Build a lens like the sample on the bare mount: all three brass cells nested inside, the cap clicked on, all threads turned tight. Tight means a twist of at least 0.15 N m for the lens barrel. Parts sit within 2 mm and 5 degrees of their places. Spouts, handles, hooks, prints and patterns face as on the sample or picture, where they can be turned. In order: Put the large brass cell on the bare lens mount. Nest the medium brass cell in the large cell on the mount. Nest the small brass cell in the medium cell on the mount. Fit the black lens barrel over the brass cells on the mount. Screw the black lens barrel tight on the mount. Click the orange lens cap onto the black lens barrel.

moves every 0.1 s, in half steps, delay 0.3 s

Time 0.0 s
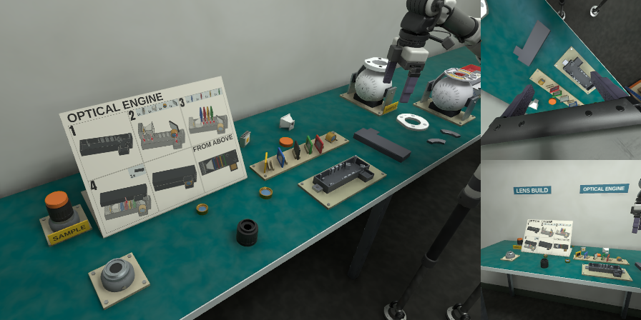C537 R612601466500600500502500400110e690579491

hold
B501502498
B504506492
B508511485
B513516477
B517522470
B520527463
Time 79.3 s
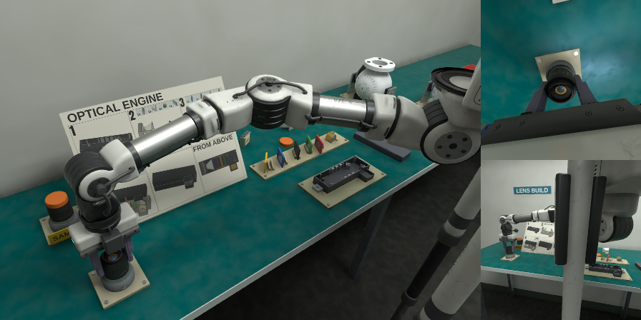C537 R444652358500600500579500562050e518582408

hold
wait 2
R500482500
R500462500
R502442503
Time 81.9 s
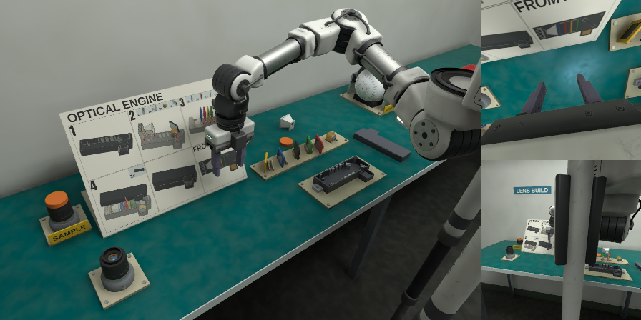C537 R504637423500600500579500561061e579563476

R564510590
R560510590
R556510592
R554510596
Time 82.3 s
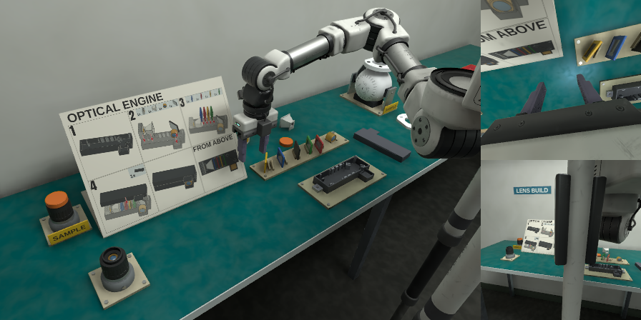C537 R519639442500600500579501561061e602564481

R551510600
R549510599e565514493
R548510597e558518493
R550516596
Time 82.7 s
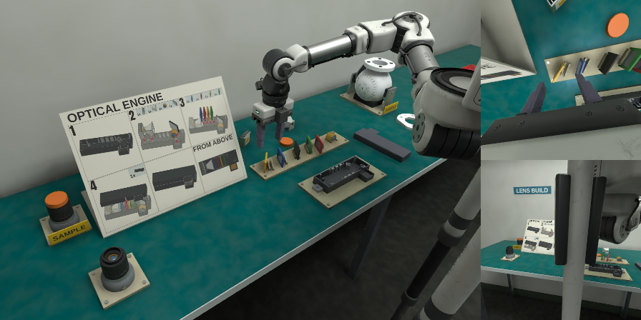C537 R532641462500600499579500561061e620566480

R548526593
R538544575
R527558556
R514556529
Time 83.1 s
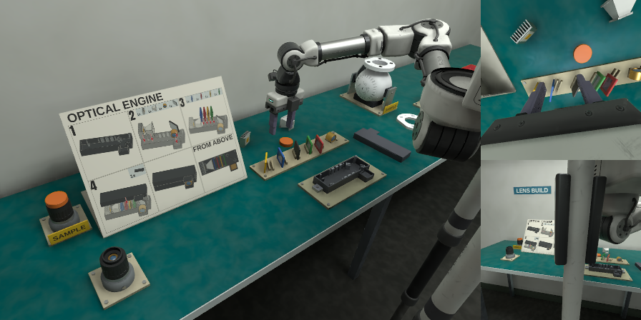C537 R542644484500600499579501561061e632570479

R503544510
R500528500
R499514498
hold
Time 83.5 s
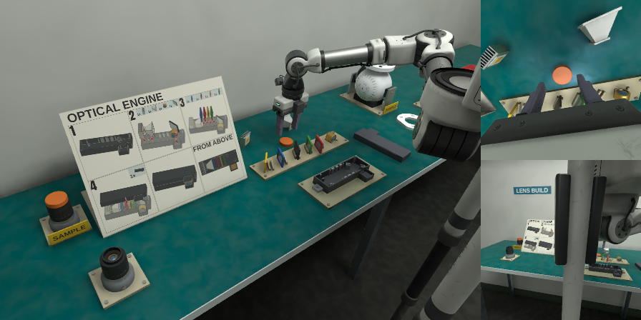C537 R547655493500600499579500561061e634576479

R500502500
hold
hold
hold
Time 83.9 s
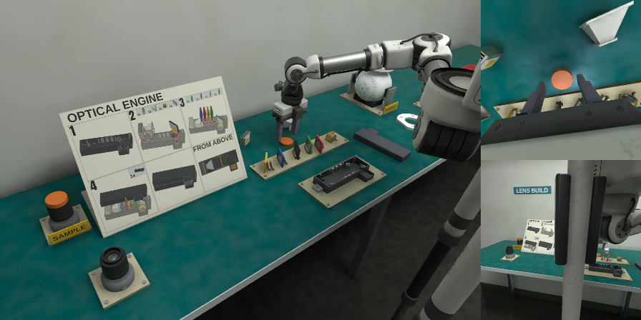C537 R547658493500600500579500561061e633577479

R503514498
R505528497
R505528497
R502516499
R501508502
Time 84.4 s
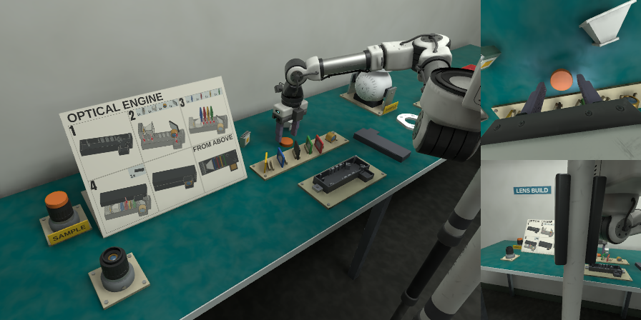C537 R548661493500600500579500561061e634578479

hold
hold
R499500498500500500477
hold
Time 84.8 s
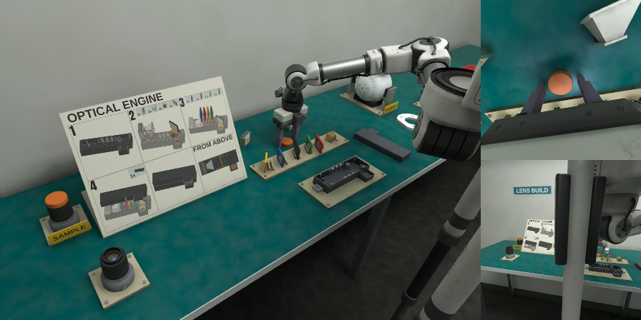C537 R548664493500600500579500561061e634580479

R500500500
hold
hold
hold
hold
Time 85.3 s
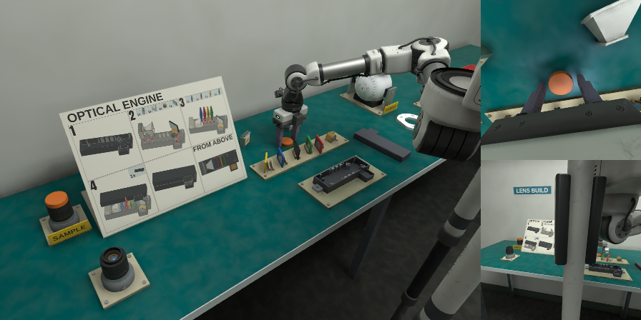C537 R548664493500600500579500561057e634580479

hold
R500486500500500500491
R500468500
R499446498
R497428495
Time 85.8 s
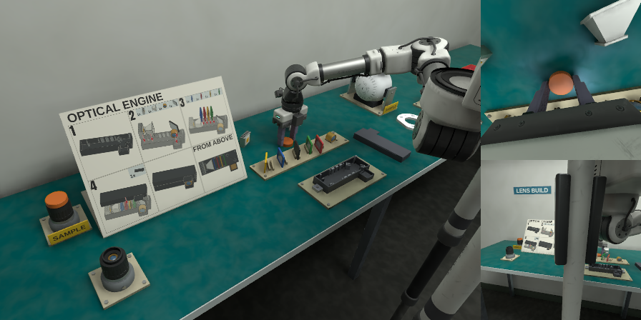C537 R548664493500600500579500561045e634579479

R491416480
R480414461
R468432435
R458456418e468476504
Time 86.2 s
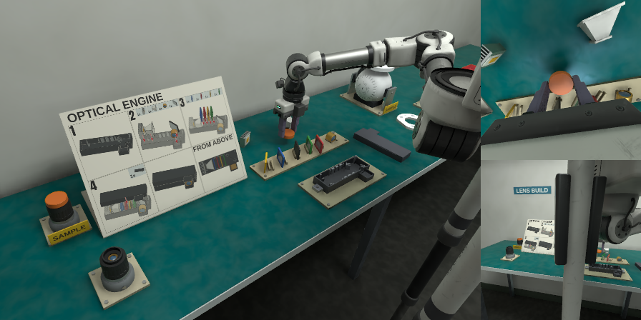C537 R548650492500600500580500561045e635571478

R453478409e455488509
R451492406
R452498403
R450500404
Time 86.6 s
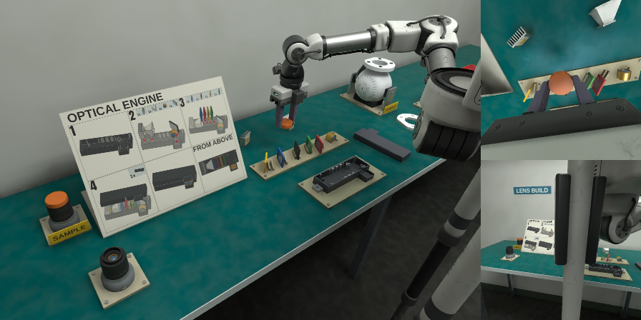C537 R540637477500600500580500561045e628564478

R449500405
R446500404
R444500408
R438500411
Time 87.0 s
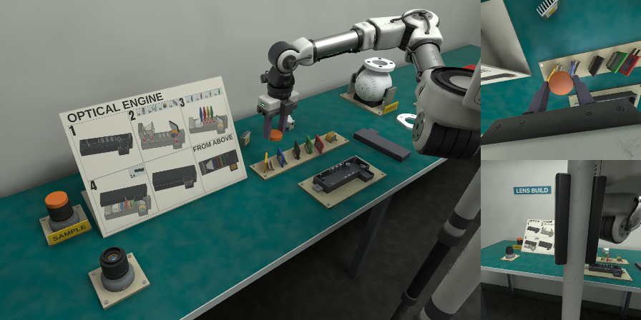C537 R530637456500600500580500561045e613562480

R435498413
R432498416e397504480
R429498418e396508474
R427500419
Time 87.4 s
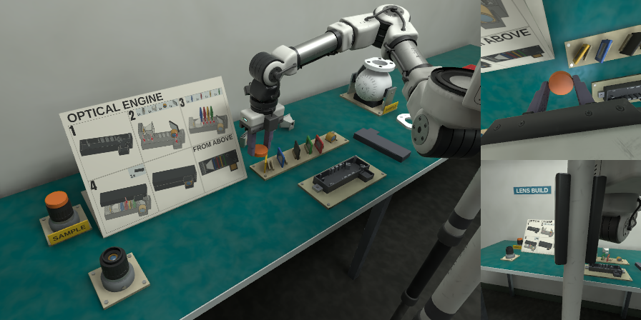C537 R517637436500600500579500561045e591561479

R427500419
R428498421
R428498421
R427500419
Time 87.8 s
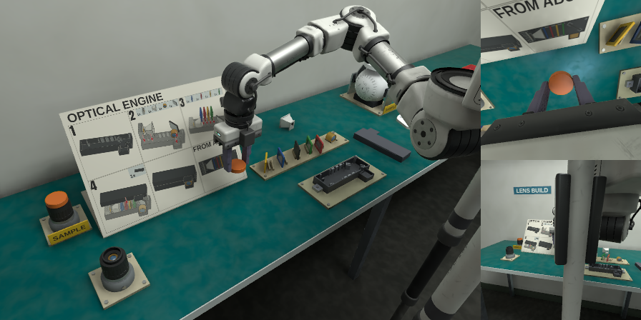C537 R501637419501600500580499561045e568562471

R427500419
R427498419
R428498421
R428498421
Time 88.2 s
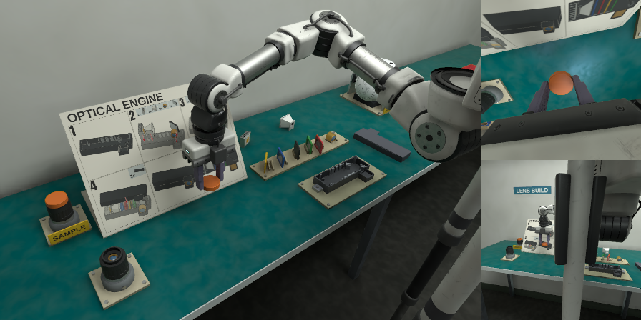C537 R485637401501600500579499561045e549563459

R428498421
R427498419
R427500419
R428500421
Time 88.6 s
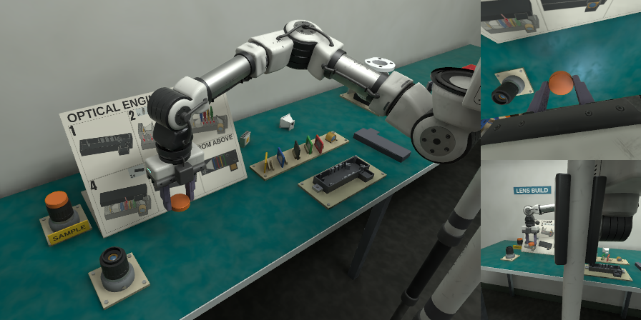C537 R469636384501600500580499561045e533566442

R432502428
R441506437
R456512454
R470516471
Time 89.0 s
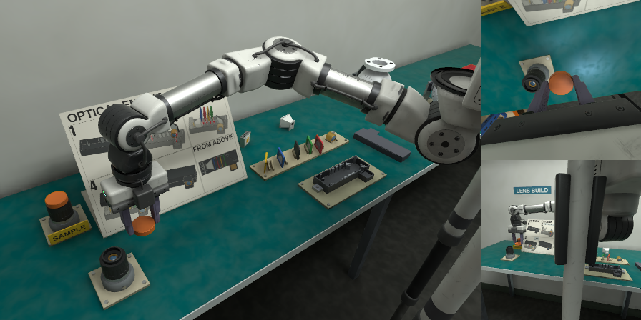C537 R453636367501600500580499561045e522571420

R484514488
R496510497
hold
hold
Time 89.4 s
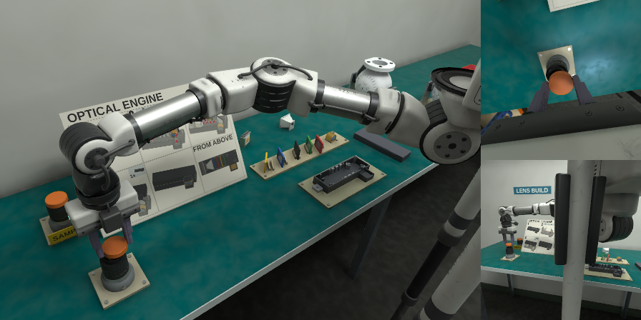C537 R445639357500600500579499561045e518574408

hold
R495504503
R492506507
R496508505
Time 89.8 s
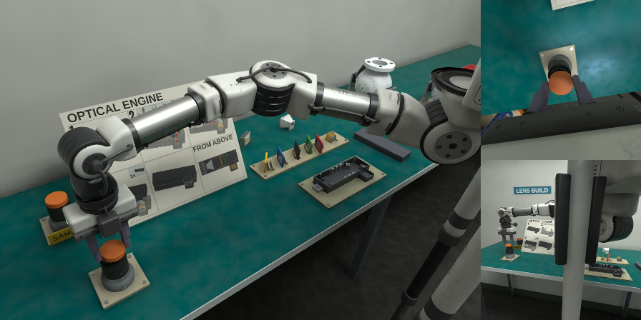C537 R445640357500600500579500561045e518575409

R498510501
R500512500
R500512500
R500514500
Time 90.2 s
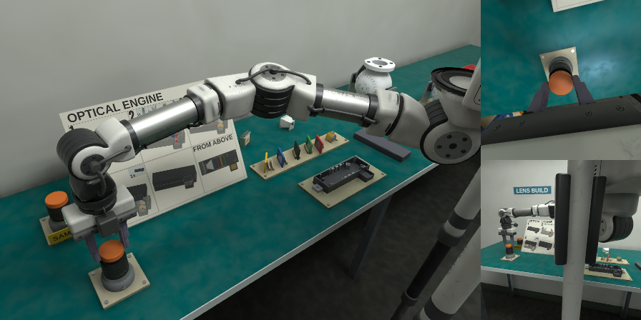C537 R444642358500600500579500561045e518576408

R500514500
R500514500
R500518500
R500520500
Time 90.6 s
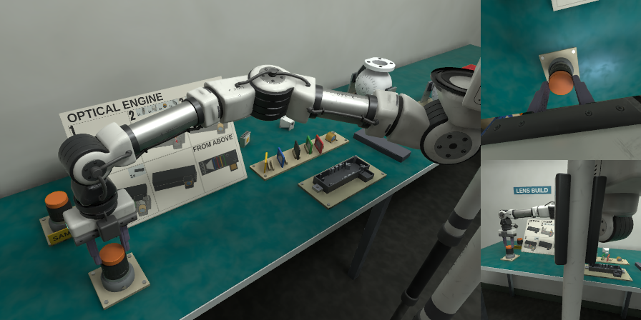C537 R443644358500600500579500561045e518577408

hold
hold
R500522500
R500524500
R500526500
R500528500
hold
hold
R500530500
R500534500
hold
R500536500
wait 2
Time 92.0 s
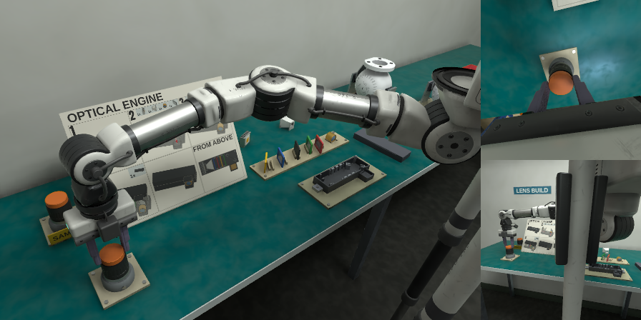C537 R443644358499600500580500561045e518577408

hold
R500536500
R500538500
R500540500499500498500
R500540500
hold
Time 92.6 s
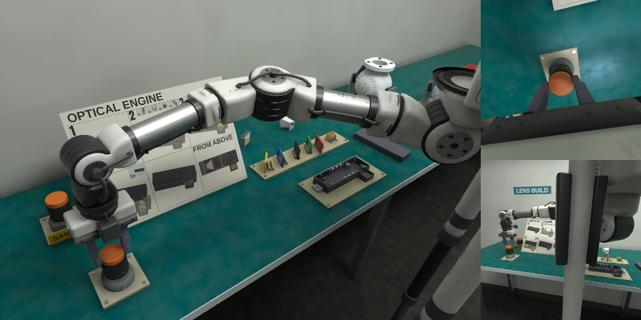C537 R443644358499600500579500561046e518578408

hold
R500538500
R500540500
R500542500
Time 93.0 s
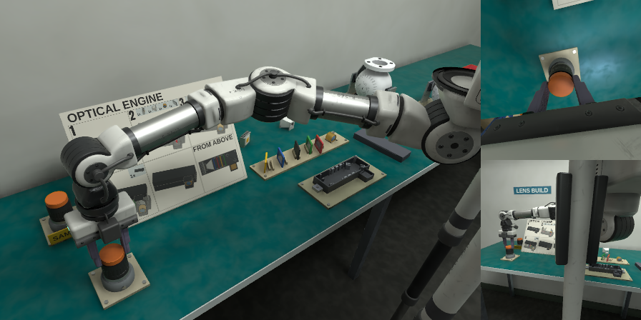C537 R443645358499600500579501561045e518578408

R500544500
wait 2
R500522500
R500504500
R500500500
hold
R500500500
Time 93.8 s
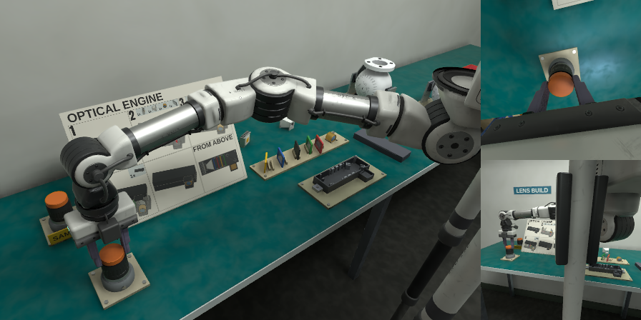C537 R443645358500600500579500561045e518578408

hold
hold
R500500500500500500510
R500500500500500500507
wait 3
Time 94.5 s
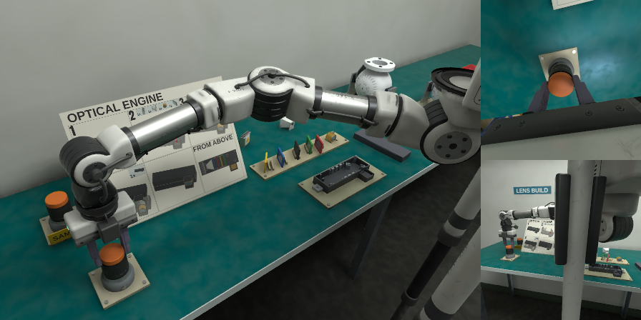C537 R443645358500600500579500561045e518578408

hold
R502490499
R502472499
R500470500500500500468
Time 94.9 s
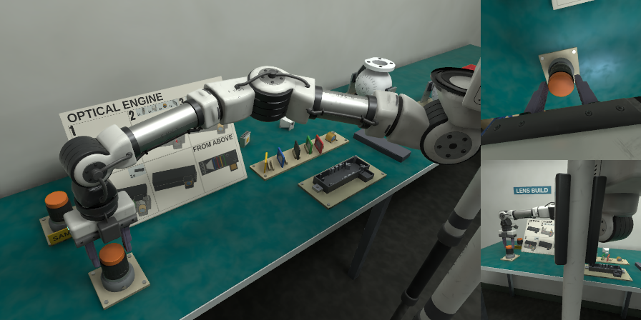C537 R443645358500600500579500561052e518577408

R500484500
hold
hold
hold
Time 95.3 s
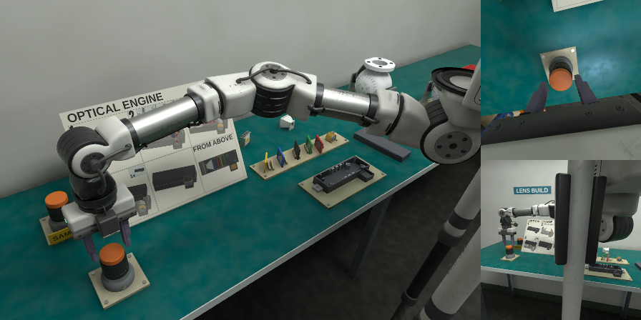C537 R444640358500600500579500561052e518575408

hold
hold
hold
R500504500
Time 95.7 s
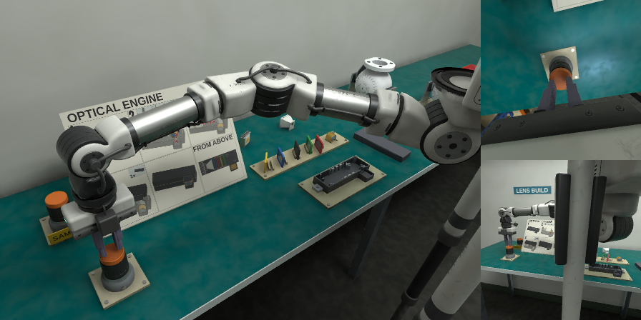C537 R444640358500600500579500561020e518575408

R500508500
R500514500
R500516500
R500516500
R500524500
R500530500
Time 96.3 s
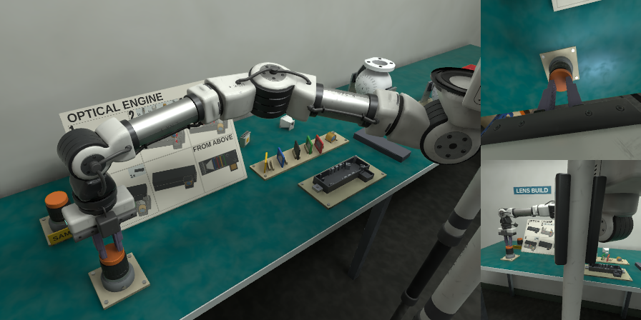C537 R444641358500600500579500561020e518576408

R500536500
R500538500
hold
hold
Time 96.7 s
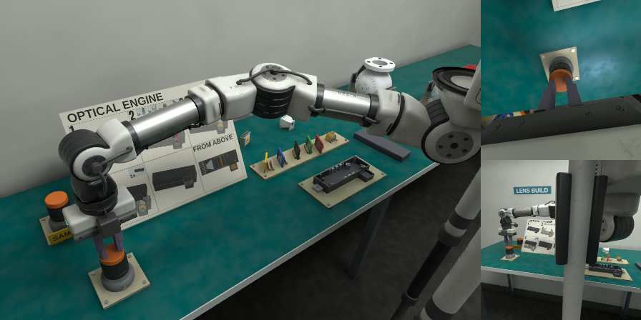C537 R444642358499600500579501561020e518576408

R501542502
R501546502
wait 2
R500528500
R500512500
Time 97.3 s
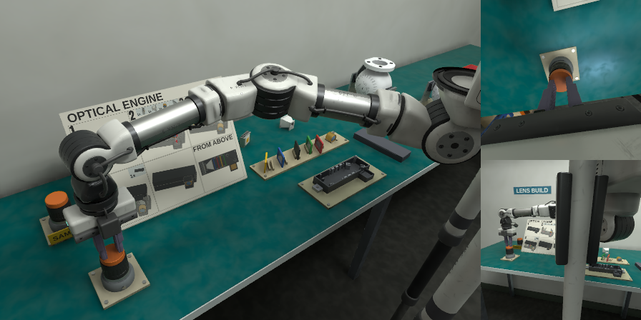C537 R444642358499600500579500561020e518576408

R500500500
R500492500500500500536
R500490500
hold
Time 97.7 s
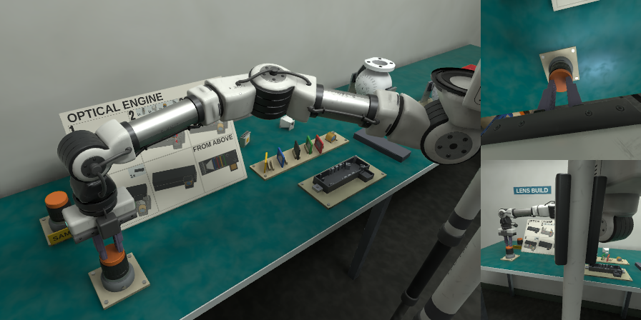C537 R444642358500600500579500561020e518576408

hold
hold
hold
hold
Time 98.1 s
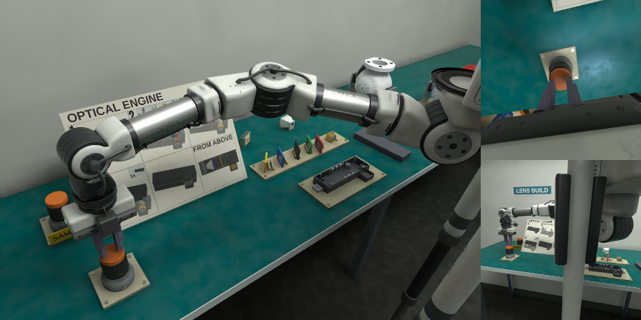C537 R444640358500600500579500561036e518575408

hold
R500502500
R500510500
R500518500
R500516500
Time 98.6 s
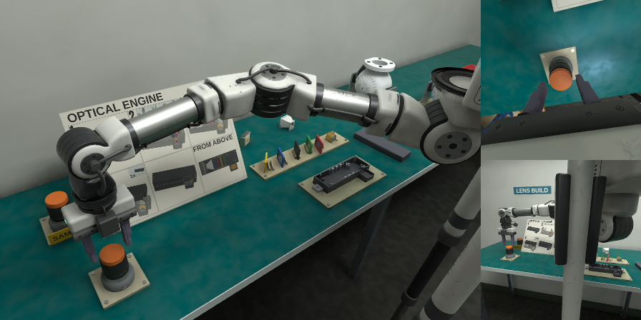C537 R444641358500600500579500561056e518575408

R500512500
hold
hold
R500500500500500500484
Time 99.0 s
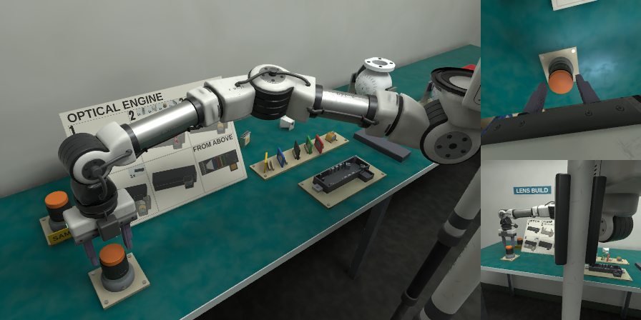C537 R444644358500600500579500561056e518577408

hold
hold
hold
hold
hold
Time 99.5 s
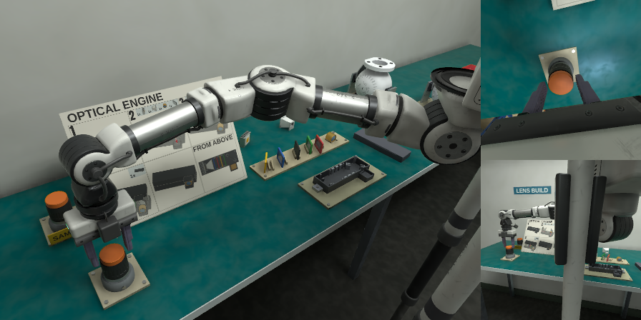C537 R444644358500600500579500561047e518577408

R500500500500500500494
hold
R500498500
hold
hold
hold
R500498500500500500517
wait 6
R500500500
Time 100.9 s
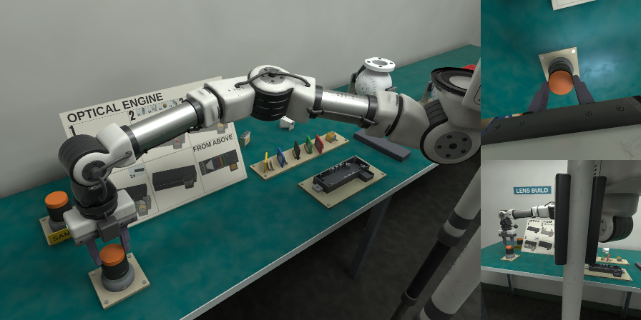C537 R444644358500600500579500561049e518577408

R500490500
R500474500
R500454500
R500434500
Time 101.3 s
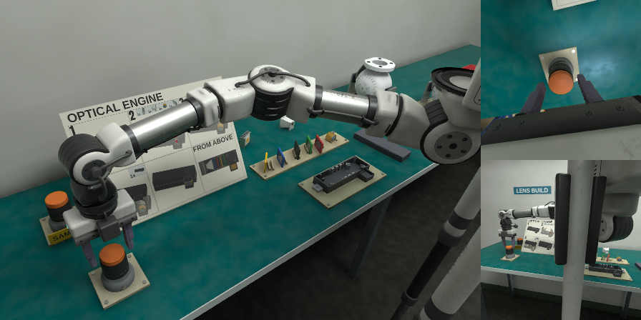C537 R444643358500600500579500561062e518576408

R500424500
R500424500
R500444500
R500474500
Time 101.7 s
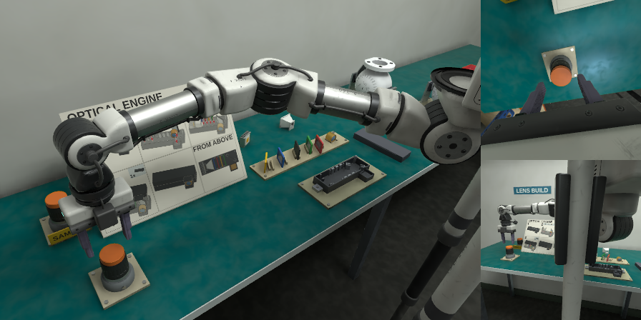C537 R444632358500600500579500561062e519570407

hold
hold
hold
hold
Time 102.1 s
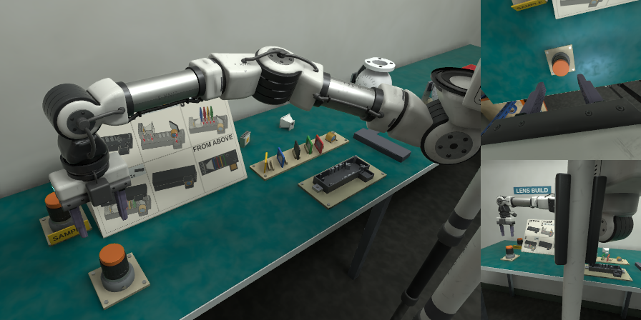C537 R443622358500600500579500561062e519567406

hold
hold
hold
hold
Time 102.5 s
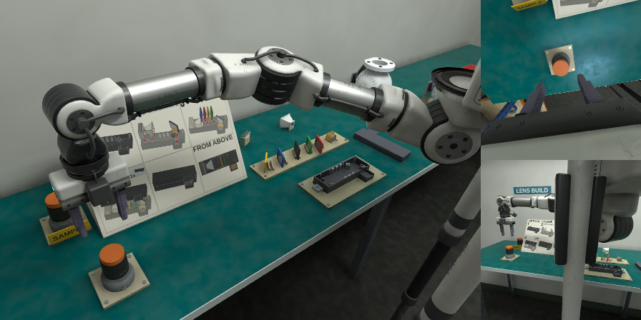C537 R443622358500600500579500561062e519567406

hold
hold
hold
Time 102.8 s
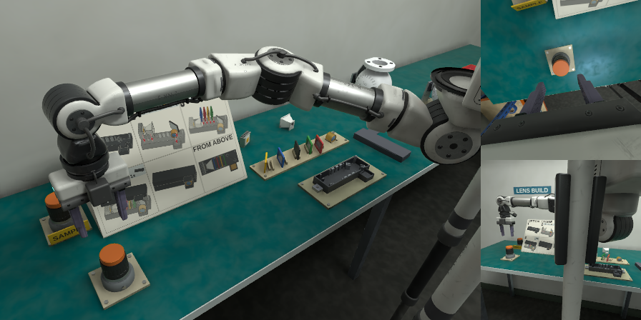C537 R443622358500600500579500561062e519567406

hold
hold
hold
hold
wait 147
done
